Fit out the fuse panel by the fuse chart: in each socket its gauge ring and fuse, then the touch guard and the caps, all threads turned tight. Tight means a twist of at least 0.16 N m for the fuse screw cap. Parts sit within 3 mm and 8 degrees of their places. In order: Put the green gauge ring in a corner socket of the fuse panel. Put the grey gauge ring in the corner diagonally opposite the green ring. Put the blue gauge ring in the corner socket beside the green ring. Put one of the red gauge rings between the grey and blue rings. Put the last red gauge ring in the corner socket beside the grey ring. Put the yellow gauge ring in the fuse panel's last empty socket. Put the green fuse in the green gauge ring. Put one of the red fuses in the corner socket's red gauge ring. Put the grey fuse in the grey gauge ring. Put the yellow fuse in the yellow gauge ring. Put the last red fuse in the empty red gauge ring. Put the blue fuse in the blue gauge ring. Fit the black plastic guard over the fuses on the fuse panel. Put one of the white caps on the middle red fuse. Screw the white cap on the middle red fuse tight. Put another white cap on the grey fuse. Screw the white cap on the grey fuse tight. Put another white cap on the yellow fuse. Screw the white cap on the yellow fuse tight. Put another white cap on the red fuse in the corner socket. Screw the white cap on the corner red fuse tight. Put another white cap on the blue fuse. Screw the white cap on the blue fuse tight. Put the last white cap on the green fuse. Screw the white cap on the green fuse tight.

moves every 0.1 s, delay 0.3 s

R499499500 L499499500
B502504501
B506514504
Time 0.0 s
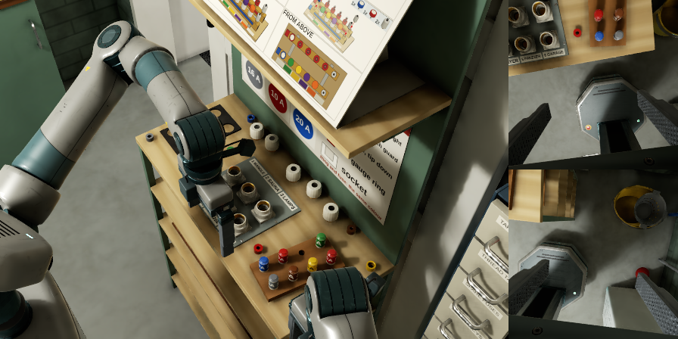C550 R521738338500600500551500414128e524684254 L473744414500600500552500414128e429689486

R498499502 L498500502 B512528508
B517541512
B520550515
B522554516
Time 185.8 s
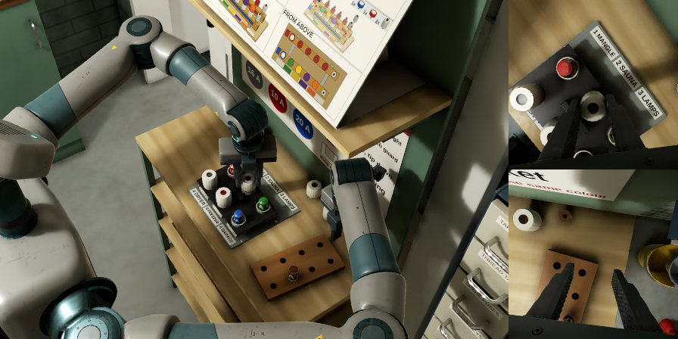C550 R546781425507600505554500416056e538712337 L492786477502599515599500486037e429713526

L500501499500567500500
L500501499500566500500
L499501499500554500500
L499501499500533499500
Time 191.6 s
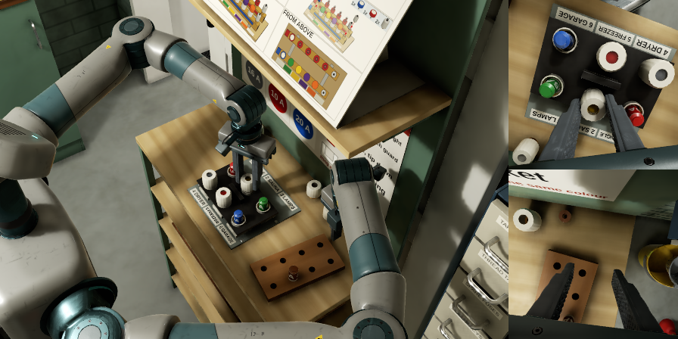C550 R546781425507600505554500416056e538712337 L491786476500600500425500566036e425717529

L499499500500570500500
L499499500500570500500
L499499500500570500500e502504499
L499499500501570500500
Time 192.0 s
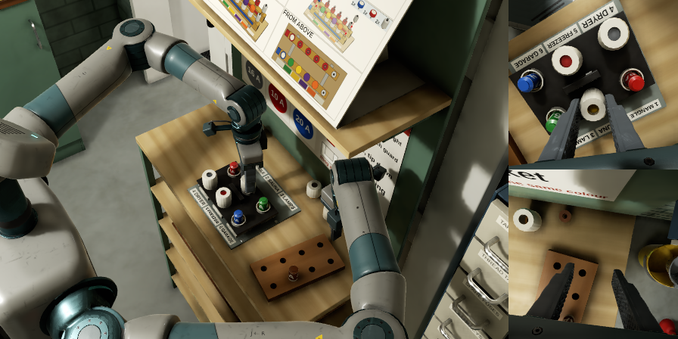C550 R546781425507600505554500416056e538712337 L491786476500600500499500600036e425719529

L499499500500570500500
L499499500500570500500
L499499500500571500500
L499499500500571499500e500502500
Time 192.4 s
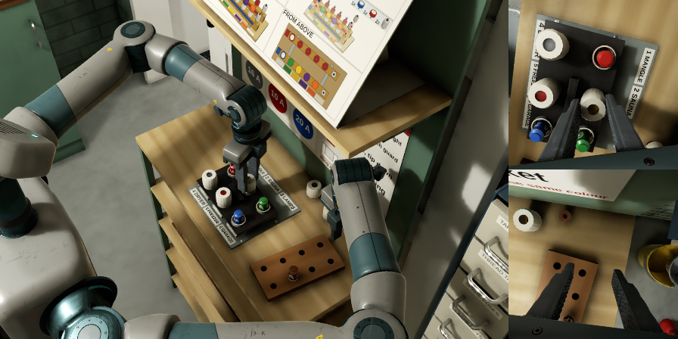C550 R546781425507600505554500416056e538712337 L491786476500600500573500568036e425720529

L499499500500570499500
L499499500500570500500
L499499500500570500500
L499499500500570500500
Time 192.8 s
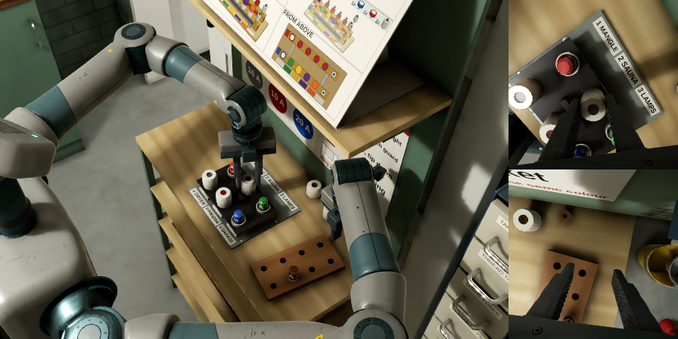C550 R546781425507600505554500416056e538712337 L491786476500600500600500502036e425721529

L499499500500570499500
L499499500500570499500
L499499500500567499500
L499499500500547500500
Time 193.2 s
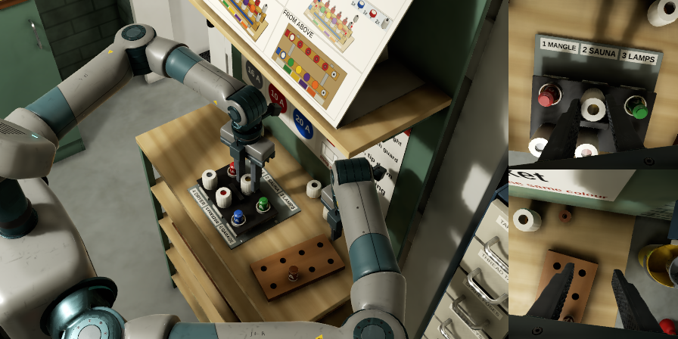C550 R546781425507600505554500416056e538712337 L492786476500600500569500427036e425722529

L499499500500525500500
hold
hold
hold
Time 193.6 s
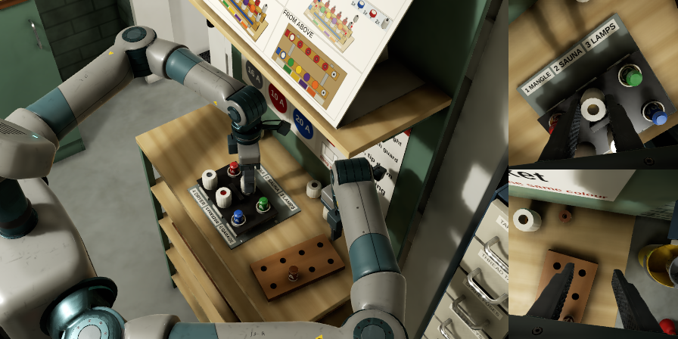C550 R546781425507600505554500416056e538712337 L492787476500600500504500400036e425723529

hold
L499499500500500499511
hold
hold
L499499500500500500500
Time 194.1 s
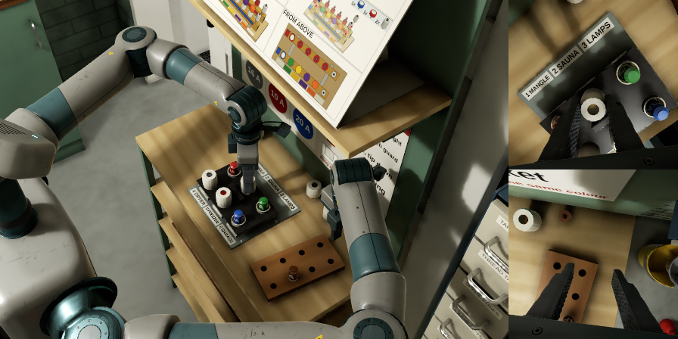C550 R546781425507600505554500416056e538712337 L492787476500600500503500400037e425723529

L499499500500488500500e501498499
L499499500500466500500
L498499500500445500500
L498498499500434500500
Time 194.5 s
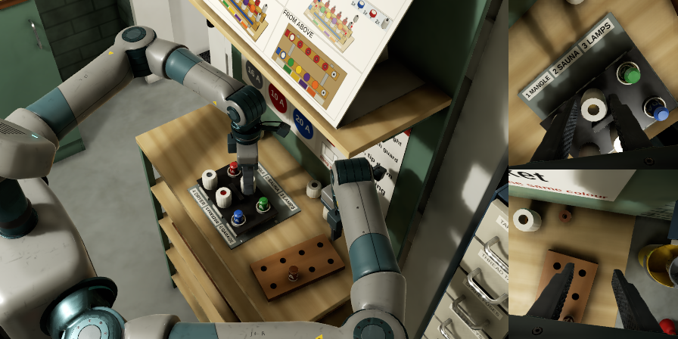C550 R546781425507600505554500416056e538712337 L492786476500600500503500400047e425723530

L499498500500431500500e501495499
L499498500500430500500
L499498500499430500500
L499498500499430499500
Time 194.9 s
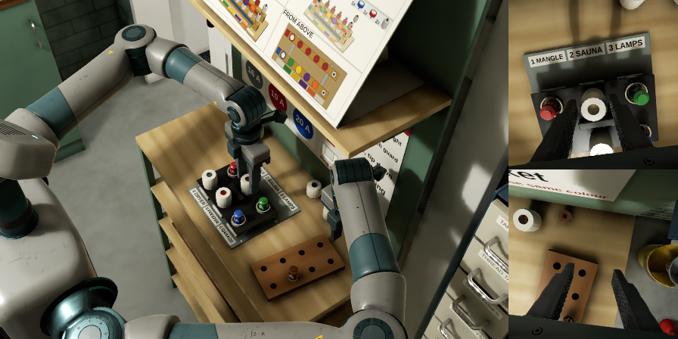C550 R546781425507600505554500416056e538712337 L491786476500600500568500427047e425722529

L499499500500430499500
L498499500500430500500
L498499500500430500500
L499499500500430500500e501496499
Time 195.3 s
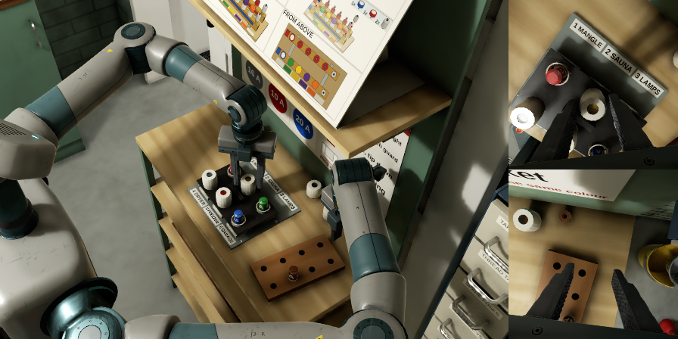C550 R546781425507600505554500416056e538712337 L492786476500600500600500502047e425721529

L499499500500430500500
L499499499500430499500
L499499499500430499500
L499499500500430499500
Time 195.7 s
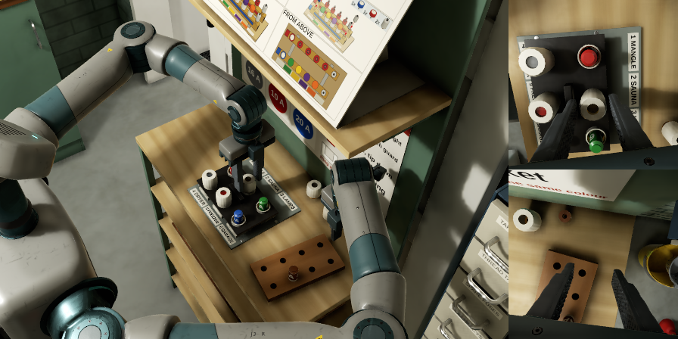C550 R546781425507600505554500416056e538712337 L492786476500600500566500575047e425719529

L499499500499430500500
L498499500499430500500e499494500
L498499500500430500500
L499499500500430500500
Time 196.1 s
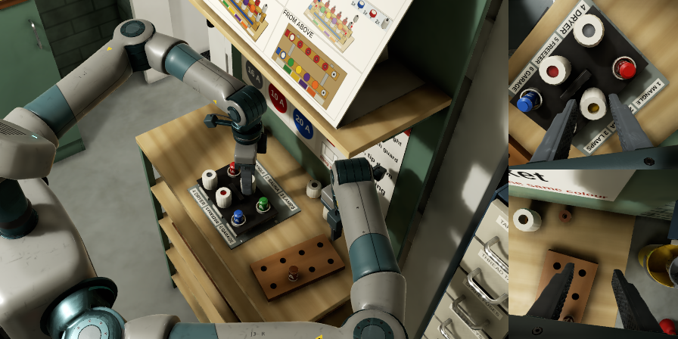C550 R546781425507600505554500416056e538712337 L492786476500600500489500599047e425718529

L499499500500430500500
L499499500500429500500
L499499500500429500500
L498499500500430500500
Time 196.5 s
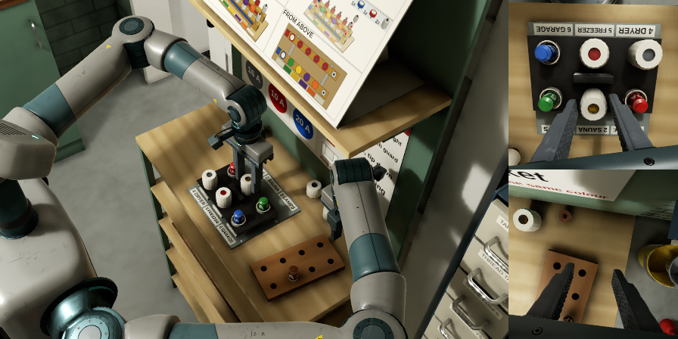C550 R546781425507600505554500416056e538713337 L492786476500600500419500558047e425716529

L498499500500443500500
L498499500500465500500
hold
hold
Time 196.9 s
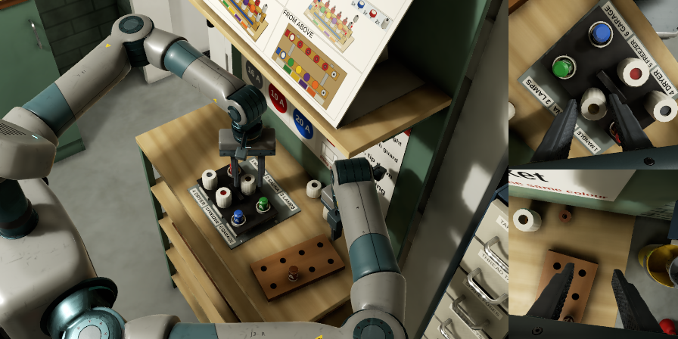C550 R546781425507600505554500416056e538713337 L492786476500600500402500482047e425715529

L499499500500499500500
hold
hold
L499499500500500500460
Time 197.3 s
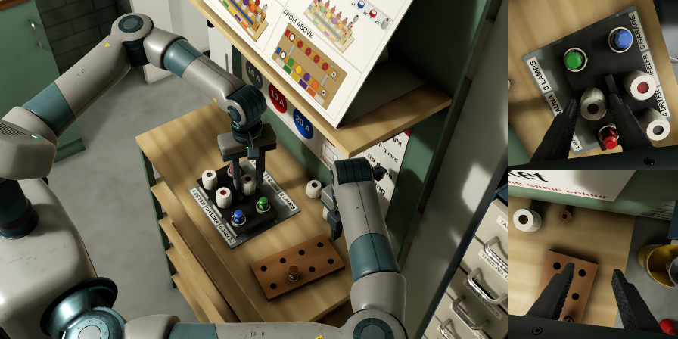C550 R546781425507600505554500416056e538713337 L491786476500600500405500469047e425714529

L499499500500500500460
L499499500500500500460
hold
L499500500500504500500
L499500500500523500500
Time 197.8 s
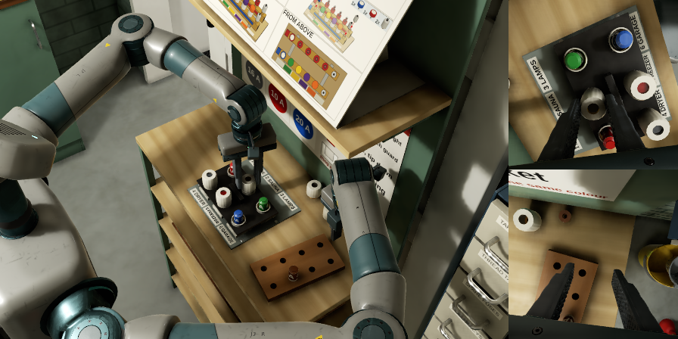C550 R546781425507600505554500416056e538713337 L492786476500600500405500469037e425714529

L499500500500545500500
L499500500500562500500e501504500
L499500500500568500500
L499500500500570500500
L499500500500570500500
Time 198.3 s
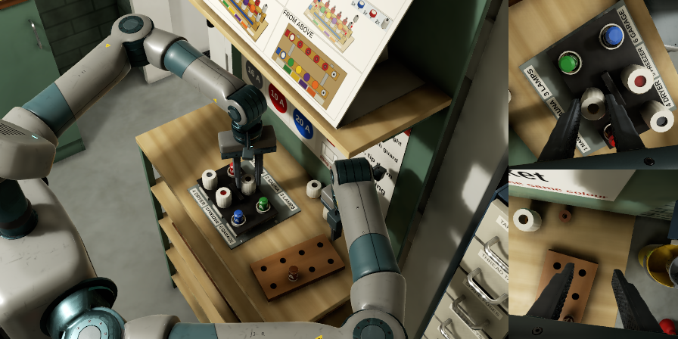C550 R546781425507600505554500416056e538712337 L492786476500600500400500500037e425716529

L499500500500570500500
L499500500500570500500
L499500500500570500500
L499500500500570500500e502504499
